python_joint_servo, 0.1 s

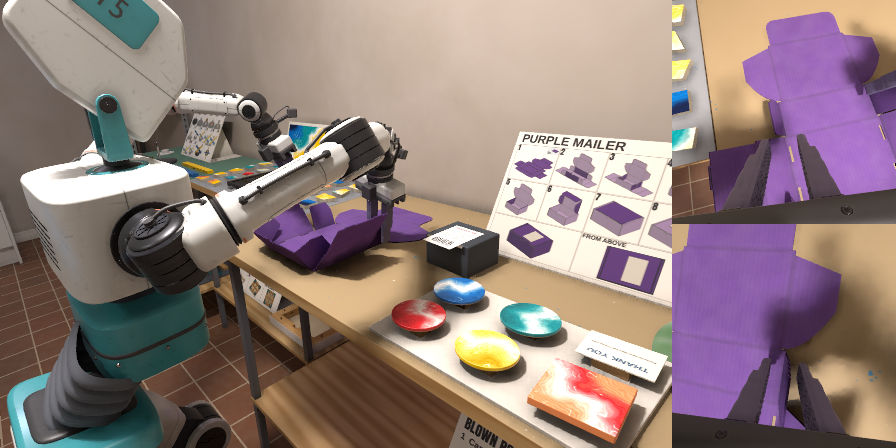R joints 111 16 -119 62 123 -66 41, 621 -91 35, 15 20 -97, -6 -98 -21, 36. L joints 132 33 -122 96 110 -62 47, 557 143 129, 38 -13 -92, -15 -98 8, 36. Torso joints 205. Base. Camera -133 -814 460, 60 72 -35, 74 -66 -8
right.servo_j([1.932, 0.285, -2.084, 1.081, 2.144, -1.156, 0.721])
right.gripper.move(0.036)
left.servo_j([2.298, 0.579, -2.130, 1.678, 1.918, -1.079, 0.819])
left.gripper.move(0.036)
torso.move(0.205)
base.move(0.000, 0.000, 0.000)

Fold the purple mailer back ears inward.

right.servo_j([1.934, 0.289, -2.084, 1.088, 2.143, -1.152, 0.724])
base.move(0.000, 0.000, 0.001)
